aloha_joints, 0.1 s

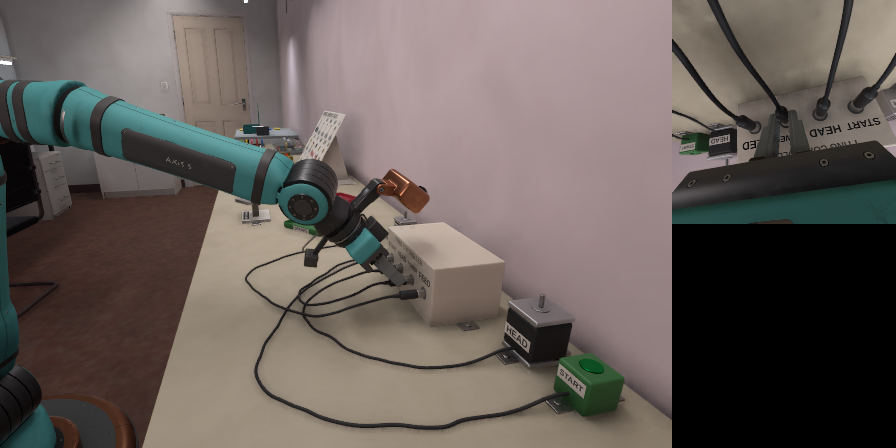R joints 21 9 100 19 31 -28, 838 -251 60, 68 -7 -73, 11 99 0, 14. Camera 544 -814 369, 29 90 -32, 95 -31 -1
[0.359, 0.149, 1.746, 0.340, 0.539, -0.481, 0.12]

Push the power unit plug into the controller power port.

[0.359, 0.147, 1.753, 0.351, 0.524, -0.493, 0.27]
